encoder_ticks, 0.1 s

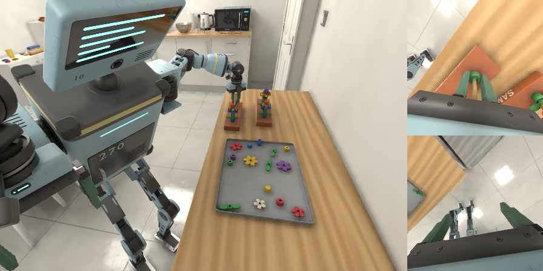R joints 11 139 39 108 137 -86 41, 420 -269 1145, 0 0 -100, 0 -100 0, 110. L joints 112 126 -100 82 -83 75 -77, 91 771 842, 0 0 -100, 54 84 0, 25. Torso joints 378. Base. Camera 712 -247 1429, -54 61 -58, 77 64 -5
2171,3630,2497,3271,3607,1069,2515,110,3317,3477,914,2981,1103,2899,1168,25,378,0,0,2048

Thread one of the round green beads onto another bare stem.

2172,3630,2497,3271,3607,1069,2515,110,3331,3472,888,2975,1099,2884,1167,36,378,0,0,2048
